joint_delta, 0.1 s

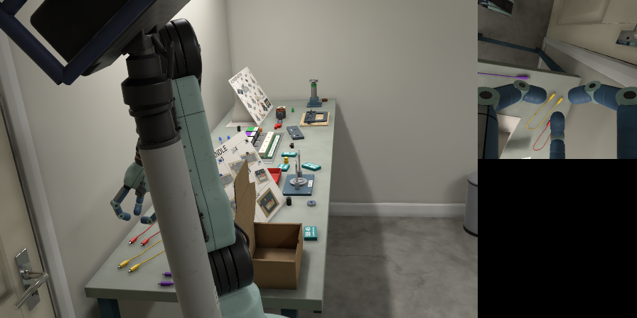R joints 58 -4 129 31 50 -64, 253 -248 1107, 32 9 -94, 93 -23 29, 29, tips 0 -23 133, 19 11 133, -20 11 133. Torso joints 306. Base. Camera -258 728 1629, 22 -91 -34, -97 -21 -9

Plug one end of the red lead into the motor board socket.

R502498502501501498501t500500500i500500500m500500500 B550476500
